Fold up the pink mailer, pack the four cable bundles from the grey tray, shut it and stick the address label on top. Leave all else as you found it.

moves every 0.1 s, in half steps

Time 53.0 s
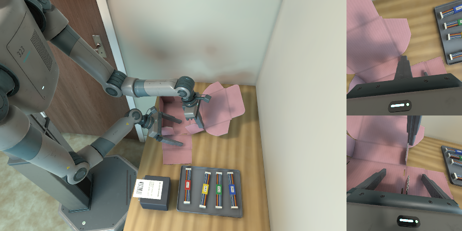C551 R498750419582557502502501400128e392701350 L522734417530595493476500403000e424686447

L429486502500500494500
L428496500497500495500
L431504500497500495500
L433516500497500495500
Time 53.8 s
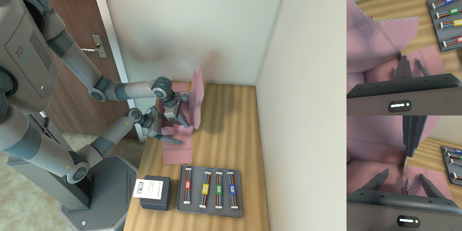C551 R497750419582558501501501400095e392701351 L505733417538592492477501403000e404696450

R532498494498502496460 L490528499
R531510495498500496460
R522522496498500496460 L501522501
R511528494497500497476 L510512501499502504500
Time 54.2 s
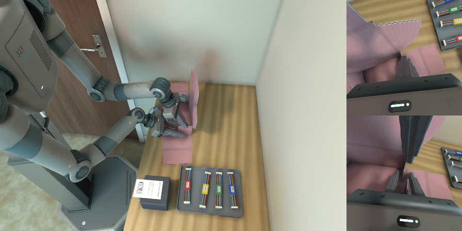C551 R501749419582557502501501400025e395701352 L504733417538592492477501403000e402696450

L517504499
L518502500
R506520490498500493476 L514506499500500503500
hold
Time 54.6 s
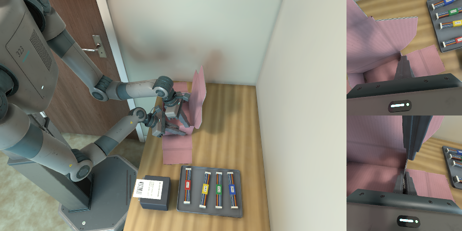C551 R502750419581559502501502400004e395700352 L506732417537593491476500403000e405695450

hold
hold
R502520494 L500510506
R502510494498502493500 L489500509500500500500
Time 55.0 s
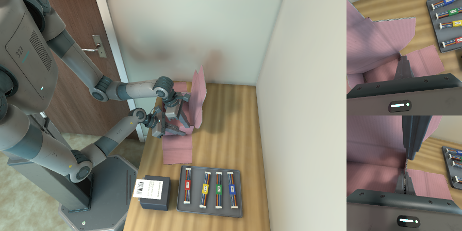C551 R502750419581559502502501400002e395701352 L506732416537593491476500403000e406695450

R500502494 L476486519501498496500
R500500494498502496500 L453466538501496490500
L434450562502494486500
L436446590502492480500
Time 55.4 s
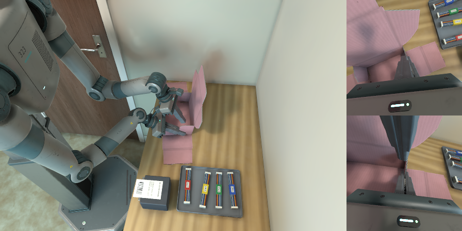C551 R502750419581559501501500400002e395701351 L500727423541591492478501402000e399698453

L446460615503492479500
L459474634501492477500
L465482642501492477500
L464486644501492477500
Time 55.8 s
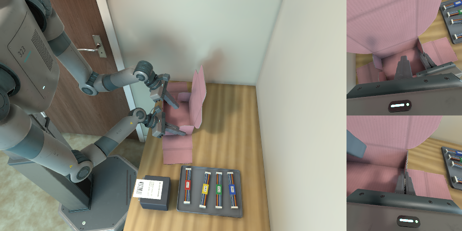C551 R502750418581559501501500400002e395701352 L493723443552585495483504402000e385701466

L458488641501492477500
L449492639503492479500
L442496635503492479500
R497500497501502496500 L433500630503492479500
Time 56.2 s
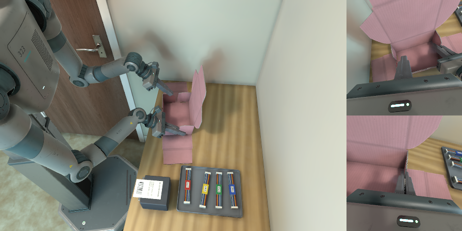C551 R502750418581559501501500400002e395701351 L485722465562579498488507401000e369700480

R498496496503502497500 L424504625501492477500
R498492496505502497500 L418508623501492477500e350464565
R498486496508500497500 L417514619501492477500
R498480496510500498500 L427536607503492476500
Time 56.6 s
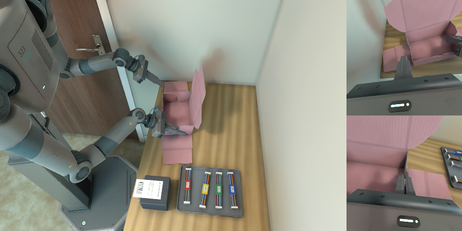C551 R502749418582557502501503400002e394701351 L473724484571571501493508401000e346695492

R498476496511500499500 L440564589504492474500
R499476499511500499500e500500484 L462596558503492476500
R499478499511500499500 L482614532503492476500
R500482497508500499500 L495606512502492480500
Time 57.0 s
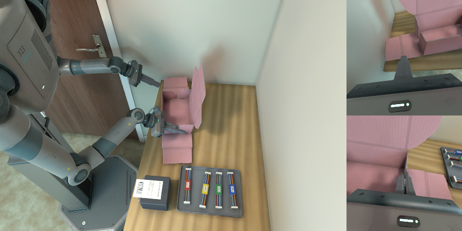C551 R502745418582557505501508400002e394701349 L468738493579561504498510401000e331691492

R500486497508500499500 L500584503502494486500
L501550499
L500526497501498496500
hold
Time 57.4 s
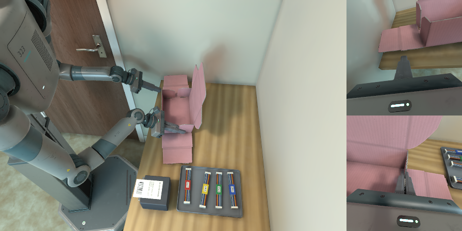C551 R502744418582557507501511401002e393701347 L468747494582557506500510401000e330692486

L499502499
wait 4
L498496496
L497496495
hold
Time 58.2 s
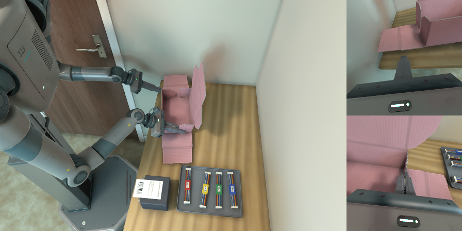C551 R502744418582557507501511401002e393701347 L468747493582557506501510401000e330692485

L497496497
hold
hold
hold
L491482498500500503500
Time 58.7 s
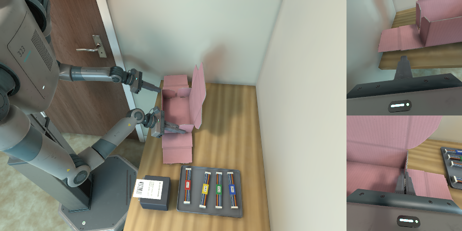C551 R502744418582557507501511401002e393701347 L468747493582557506501510401000e329692485

L486460498500502506500
L473422497501504511500
L468394493500506516500
L484384473499508523500
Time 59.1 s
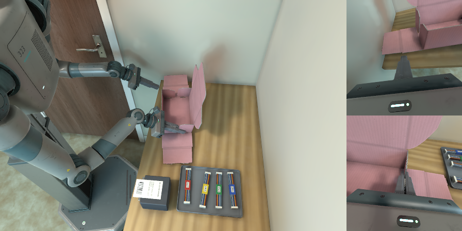C551 R502744418582557507501511401002e393701347 L465738493579561505499511401000e327690489

R499498499500500500500 L509390447497508524500
R499506499496500504500 L543418418499508526500
R499514499492500506500 L570448399499508526500
R499522499488500505500 L586472387499508523500
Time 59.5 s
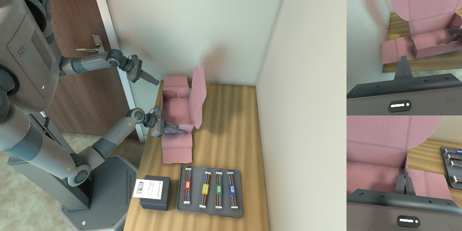C551 R502745418581558505501509400002e394701348 L469724484571571502493509401000e339693492

R497526500486500504500 L593482382499508523500
R497524500487500502500 L589488375499508523500
R497518500492500501500 L583490370499508523500
R497510500494500500500 L571494362499508523500
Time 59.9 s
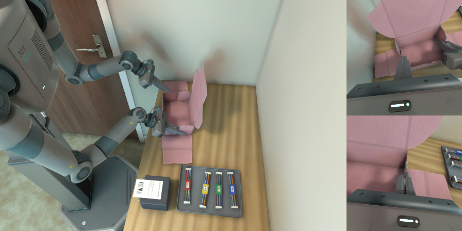C551 R502749418580560501500501400002e395701351 L483722465561579499489507401000e364700482

R497504497 L559500357499510523500
L548504353499510523500
L539508350499508523500
L536510348499508523500
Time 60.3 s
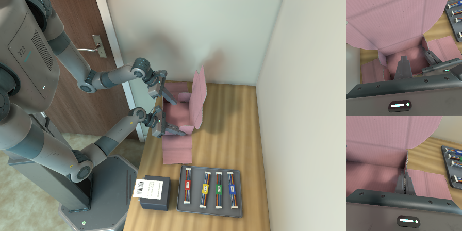C551 R502750418580560500500500400002e395701352 L492723443551586495483505402000e384701468

L538512352500508521500
L554522369500508521500
L571530395498508520500
L575534430498506517500
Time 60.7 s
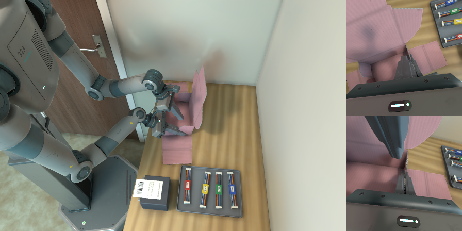C551 R501750418580560500500500400002e395701351 L500726422540591494479502402000e399698454

R500500500 L565530459498504514500
R499508501 L540528482
R497516500500500500522 L517526493499502504500
R497516500
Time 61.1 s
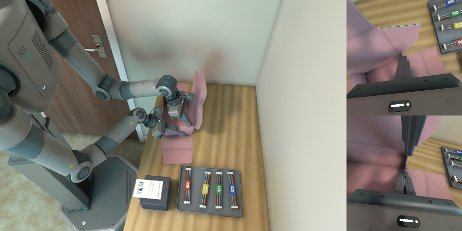C551 R502750418581559501501500400017e395701351 L509731417534594492477500403000e409694450

L497512500
hold
hold
L493516502500500500500
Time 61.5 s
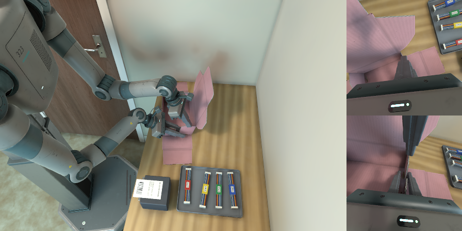C551 R501750418580560502501501400024e395701351 L508731417535593492477500403000e409693450

L485518502499500499500
L479520503500500497500
R500514497 L479520503
hold
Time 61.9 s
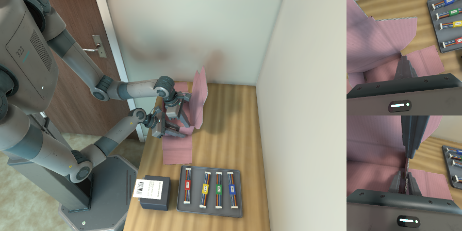C551 R501750418580560502501501400024e395701351 L506732417536593492477500403000e406695450

R500514497497502500476
hold
hold
hold
